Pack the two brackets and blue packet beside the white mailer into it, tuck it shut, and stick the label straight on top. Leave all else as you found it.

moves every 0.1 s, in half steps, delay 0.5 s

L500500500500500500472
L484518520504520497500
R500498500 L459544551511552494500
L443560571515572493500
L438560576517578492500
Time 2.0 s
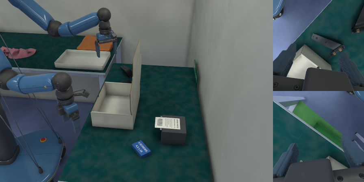C533 R427679454502600500433502575094e353635484 L456646574500600500589500545094e382612590

L436558576519580492500
L436554576521580492500
L435550574523580491500
L435548572525580491500
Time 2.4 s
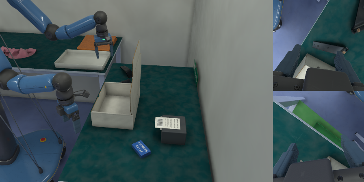C533 R427679454502600500433501574094e353635484 L449655584505600506599494513066e372622594

L433548573527580491500
L434548575529580490500
L452534553523558493500
L480514520512526498500
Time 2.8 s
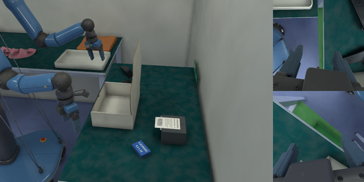C533 R427679454502600500433502574094e353635484 L435667601518597514587490452066e349635600

hold
hold
L502500500
hold
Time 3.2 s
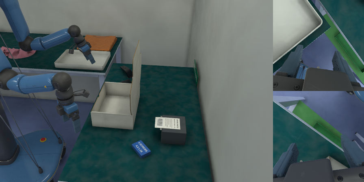C533 R427678454502600500433502574094e353635484 L421677615534592518549499413066e324641604

B502499499
B506497496
B512494493
B518491489
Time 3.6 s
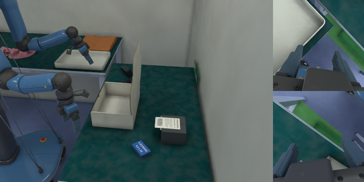C533 R427679454502600500433502575094e353635484 L422677616535592518546500411066e323641604

B523488486
B527486484
B531485482
B533484480
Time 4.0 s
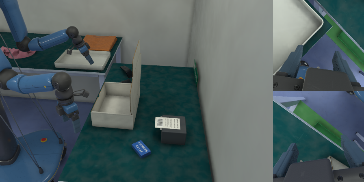C533 R428678451503600500434502575094e355635482 L424677614535592518545500411066e327641603

B534483479
B534482479
B533483479
B531484480
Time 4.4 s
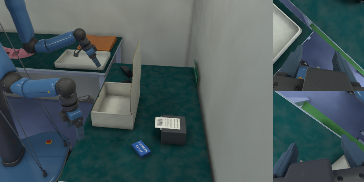C533 R436679439502600500438502578094e364635474 L440677602536592516541500409066e341641596

B529485482
B526487485
B521490487
B515492490
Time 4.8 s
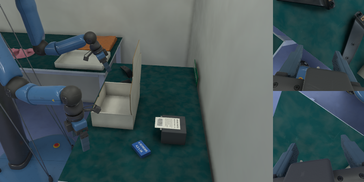C533 R444679424502600500443502582094e374635463 L459677585536592514535500406066e360641586

B510495494
hold
hold
hold
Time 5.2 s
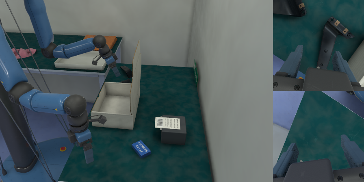C533 R450679411502600500447501585094e382635454 L473677572537592512530500405066e374641578

hold
hold
hold
hold
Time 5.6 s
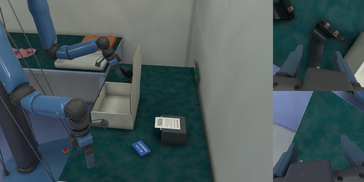C533 R451679409502600500448501586094e384635452 L475677569537592512529500404066e377641576

hold
hold
L507530503
L517562505
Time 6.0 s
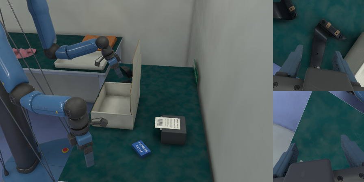C533 R451679409502600499448502586094e383635452 L475677569537592511529500404066e376641576

L520562506
L517550505
L515540503
L513532503
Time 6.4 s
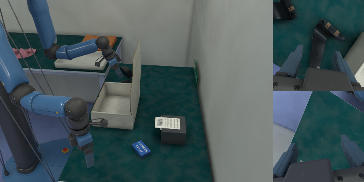C533 R451678409502600499448502586094e384635452 L476680569537592511529500404066e377641576

L507518503
hold
L500500500
hold
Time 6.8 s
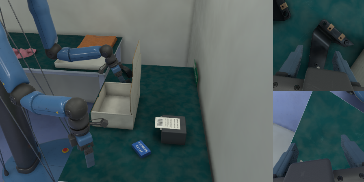C533 R451679409502600499448502586094e384635452 L480692570537592512529500404066e379641576

L500500500500500500495
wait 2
L498498500500500500495
hold
L500500500500500500495
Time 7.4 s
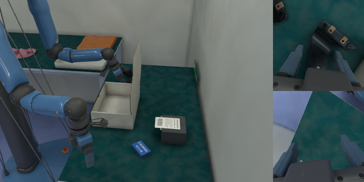C533 R451679409502600499448502586094e384635452 L481694571537592511529500404066e380641575

hold
L500500500500500500495
hold
L500500500500500500495
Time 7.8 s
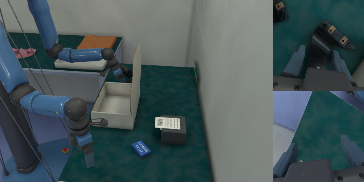C533 R451679409502600499448502586094e384635452 L481694571537592511529500404056e380641576

hold
L500498500500500500495
hold
hold
